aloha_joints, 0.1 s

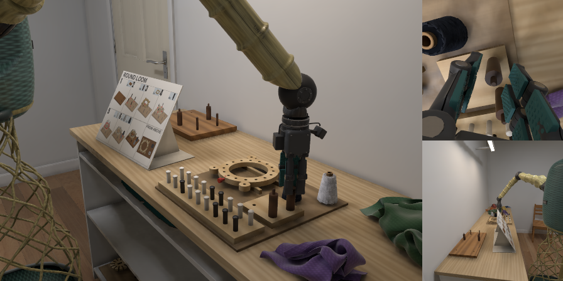R joints 134 58 -13 79 -40 -41 8, 586 -837 96, 0 0 -100, -52 -85 0, 38. Torso joints 768. Base. Camera -97 -1460 521, 55 77 -33, 81 -58 -1
[2.336, 1.015, -0.222, 1.385, -0.693, -0.720, 0.136, 0.34, 0.768, 0.000, 0.000, 0.000]

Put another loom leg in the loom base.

[2.287, 1.028, -0.193, 1.366, -0.687, -0.701, 0.125, 0.34, 0.768, 0.000, 0.000, 0.000]
